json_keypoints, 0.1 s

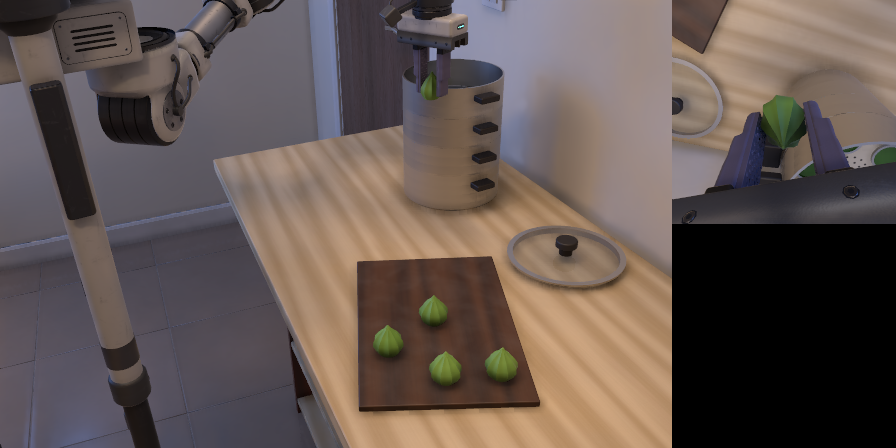R 711 -62 269, 0 -1 -100, -35 94 -1, 32. Base. Camera 94 -1033 644, 35 80 -48, 90 -43 -6
{"arm": {"points": [710.5, -60.7, 388.7, 719.9, -86.5, 269.1, 701.7, -37.9, 268.4]}, "base": [0.0, 0.0, 0.000]}

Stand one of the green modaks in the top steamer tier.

{"arm": {"points": [738.9, -19.1, 409.6, 748.0, -43.7, 289.8, 731.2, 3.3, 289.3]}, "base": [-0.2, 0.0, 0.000]}
